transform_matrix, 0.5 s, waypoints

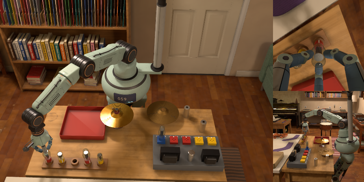R 556 -385 121, 0 1 -100, -87 -49 0, 25, tips 0 -20 146, 17 10 146, -18 12 146. Base. Camera 1436 106 1348, -74 -2 -67, -2 100 0
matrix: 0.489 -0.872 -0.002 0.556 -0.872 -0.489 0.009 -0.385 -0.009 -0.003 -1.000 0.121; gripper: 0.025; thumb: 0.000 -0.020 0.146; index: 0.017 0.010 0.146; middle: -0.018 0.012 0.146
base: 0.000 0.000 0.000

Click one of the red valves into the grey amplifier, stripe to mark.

matrix: 0.491 -0.871 -0.003 0.552 -0.871 -0.491 0.011 -0.377 -0.011 -0.003 -1.000 0.163; gripper: 0.010; thumb: 0.000 0.009 0.128; index: -0.018 -0.011 0.117; middle: 0.017 -0.011 0.117
